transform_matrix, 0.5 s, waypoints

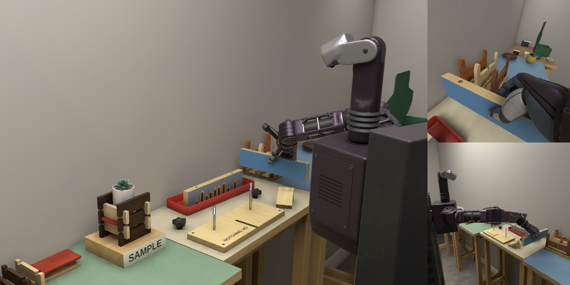R 662 -269 101, 51 18 -84, 39 -92 4, 15, tips 13 22 104, 18 50 106, 3 49 105, -11 46 102, -23 47 91. Base. Camera -636 802 641, 81 -51 -28, -53 -85 1
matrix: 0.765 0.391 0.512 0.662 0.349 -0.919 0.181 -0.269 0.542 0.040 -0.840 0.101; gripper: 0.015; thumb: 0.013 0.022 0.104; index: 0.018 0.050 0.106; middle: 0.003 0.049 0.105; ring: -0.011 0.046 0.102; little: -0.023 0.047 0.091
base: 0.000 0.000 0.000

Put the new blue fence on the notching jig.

matrix: 0.731 0.466 0.499 0.653 0.411 -0.884 0.222 -0.255 0.545 0.043 -0.837 0.125; gripper: 0.001; thumb: 0.012 0.035 0.101; index: 0.017 0.043 0.104; middle: 0.003 0.047 0.104; ring: -0.010 0.043 0.101
base: 0.000 0.000 -0.001
